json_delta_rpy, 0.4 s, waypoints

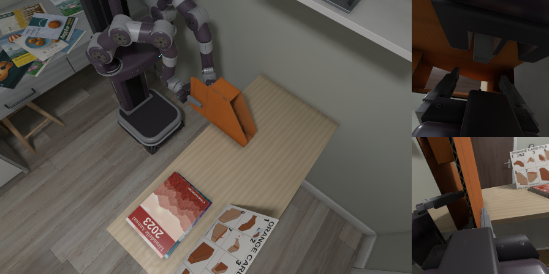R 512 -13 84, 100 1 1, 1 -100 1, 7. L 550 27 77, 70 -71 0, -1 0 -100, 93. Base. Camera 902 -545 1013, -24 39 -89, 75 65 9

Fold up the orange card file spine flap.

{"right": {"position": {"x": -0.2, "y": 0.3, "z": -0.7}, "rotation": {"roll": -0.5, "pitch": 0.7, "yaw": 0.1}, "grip": 0.00}, "left": {"position": {"x": -46.8, "y": 44.3, "z": 41.2}, "rotation": {"roll": -8.6, "pitch": 6.0, "yaw": 3.3}, "grip": 1.00}, "base": {"forward": 0.1, "left": 0.0, "turn_left": 0.0}}
